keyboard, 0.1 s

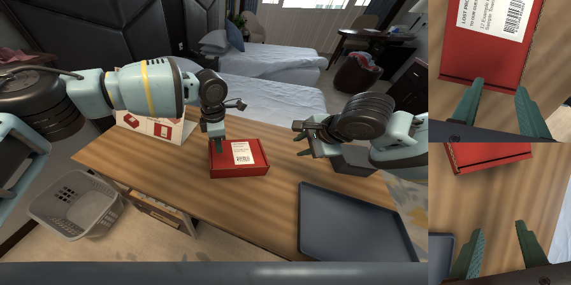R 286 357 317, -3 90 43, -7 -43 90, 40. L 15 369 336, 12 99 0, 8 0 -100, 40. Base. Head 0 47. Camera 528, 0 73 68, 100 0 0

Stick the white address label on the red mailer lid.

L> a21 r6 j1
